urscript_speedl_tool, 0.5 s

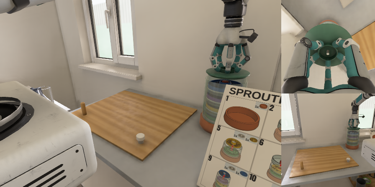R 330 169 656, 0 100 0, -74 0 67, 52, tips 0 -34 146, 31 -10 146, 20 27 146, -20 27 146, -33 -11 146. Base. Camera 434, -2 36 93, 100 6 0

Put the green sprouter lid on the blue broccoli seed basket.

speedl(in_tool([0.001, 0.004, 0.030, 0.00, 0.00, 0.00]), a=5)
rq_move(195)
set_thumb([0.000, 0.000, 0.000])
set_index([0.000, 0.000, 0.000])
set_middle([-0.004, 0.003, 0.003])
set_ring([0.000, 0.000, 0.000])
set_little([0.000, 0.000, 0.000])
set_base([0.000, 0.000, 0.000])
